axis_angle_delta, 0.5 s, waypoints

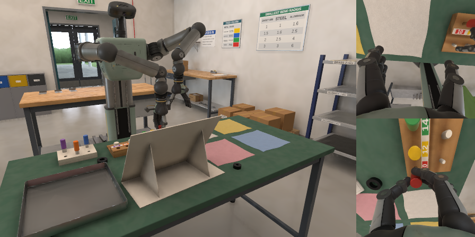R 516 61 109, -2 -1 -100, -100 -1 2, 18, tips 0 -17 145, 23 0 144, 0 18 147, -23 78 145. L 427 230 195, 0 0 -100, 0 -100 0, 126, tips 0 76 145, 23 -74 147, 0 -74 147, -23 -74 147. Base. Camera 1600 -456 537, -82 48 -30, 50 86 0

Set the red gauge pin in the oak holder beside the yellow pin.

right position: 0.1 0.0 -1.4; rotation: -0.91 -0.40 0.16 0.1; gripper: 0.3; thumb: 0.0 0.9 -0.3; index: 0.0 0.0 0.0; middle: 0.0 -1.5 -0.6; ring: 0.0 0.0 0.0
left position: 0.0 0.0 0.0; rotation: 0.68 -0.73 0.01 0.1
base: 0.0 0.0 0.0
